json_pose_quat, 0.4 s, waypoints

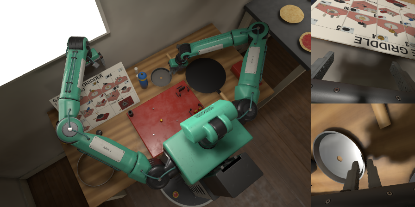R 539 -192 37, 11 33 -94, -29 -89 -35, 15. L 685 221 290, 0 0 -100, 0 100 0, 110. Base. Camera 2 251 1280, 32 -18 -93, -57 -82 -4
{"right": {"position": [0.539, -0.192, 0.037], "rotation": [0.174, -0.972, 0.156, -0.027], "gripper": 0.015}, "left": {"position": [0.685, 0.221, 0.290], "rotation": [0.001, 0.001, -1.000, 0.000], "gripper": 0.110}, "base": [0.000, 0.000, 0.000]}

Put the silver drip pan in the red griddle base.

{"right": {"position": [0.542, -0.185, 0.016], "rotation": [0.175, -0.972, 0.155, -0.027]}}
